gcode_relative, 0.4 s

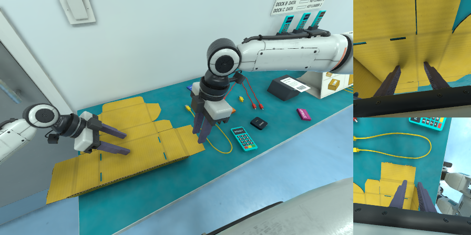R 394 -198 102, 1 8 -100, -100 0 -1, 30. L 510 55 19, 3 -58 -81, 100 4 0, 68. Base. Head -20 46. Camera 143 -27 489, 65 -24 -72, -34 -94 0

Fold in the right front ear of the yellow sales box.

T1 G91 G1 X-46.3 Y55.3 Z-0.5 A-3.1 B0.1 C0.4 S0.4
T2 G91 G1 X0.0 Y0.0 Z0.0 A0.0 B0.0 C0.0 S68.7
